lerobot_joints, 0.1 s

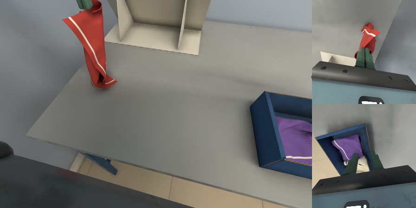R joints 143 52 -87 103 -76 103 -36, 512 -270 147, 1 1 -100, 100 0 1, 35. L joints 157 42 -96 86 113 -106 47, 541 256 234, 0 -1 -100, -1 100 -1, 2. Torso joints 254. Base. Head 14 55. Camera 229 18 362, 56 14 -82, 24 -97 0
{"right_j1.pos": 142.8, "right_j2.pos": 51.5, "right_j3.pos": -86.6, "right_j4.pos": 103.3, "right_j5.pos": -76.1, "right_j6.pos": 102.7, "right_j7.pos": -36.3, "right_grip.pos": 32, "left_j1.pos": 157.4, "left_j2.pos": 41.6, "left_j3.pos": -95.9, "left_j4.pos": 86.2, "left_j5.pos": 113.0, "left_j6.pos": -106.0, "left_j7.pos": 47.3, "left_grip.pos": 2, "t1.pos": 253.6, "forward.pos": 0.0, "left.pos": 0.0, "turn_left.pos": 0.0, "pan.pos": 14.1, "tilt.pos": 55.1}

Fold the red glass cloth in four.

{"right_j1.pos": 142.7, "right_j2.pos": 51.5, "right_j3.pos": -86.6, "right_j4.pos": 103.2, "right_j5.pos": -76.1, "right_j6.pos": 102.7, "right_j7.pos": -36.3, "right_grip.pos": 32, "left_j1.pos": 156.0, "left_j2.pos": 40.3, "left_j3.pos": -96.0, "left_j4.pos": 87.9, "left_j5.pos": 112.5, "left_j6.pos": -104.5, "left_j7.pos": 49.5, "left_grip.pos": 2, "t1.pos": 253.6, "forward.pos": 0.0, "left.pos": 0.0, "turn_left.pos": 0.0, "pan.pos": 14.1, "tilt.pos": 55.1}
